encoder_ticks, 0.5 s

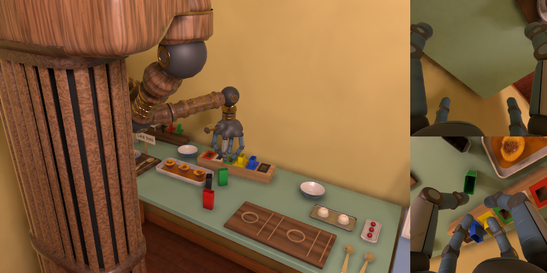R joints -72 49 94 105 -48 -96 -46, 598 -129 147, 1 0 -100, 97 24 1, 55, tips 0 -37 179, 27 0 178, 0 38 179, -28 0 179. L joints -14 48 87 97 -49 -97 11, 528 600 151, 0 0 -100, 0 -100 0, 195, tips 0 110 179, 110 0 179, 0 -110 179, -110 0 179. Torso joints 512. Base. Camera -648 -738 898, 78 46 -43, 51 -86 1
1233,2603,3123,3240,1498,958,1522,55,0,-37,179,27,0,178,0,38,179,-28,0,179,1886,2598,3039,3152,1495,945,2171,195,0,110,179,110,0,179,0,-110,179,-110,0,179,512,0,0,2048

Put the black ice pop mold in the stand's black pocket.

1020,2574,3264,3381,1547,944,1463,55,0,-37,179,27,0,178,0,38,179,-27,1,179,1886,2599,3038,3152,1494,945,2172,195,0,110,179,110,0,179,0,-110,179,-110,0,179,511,0,0,2048
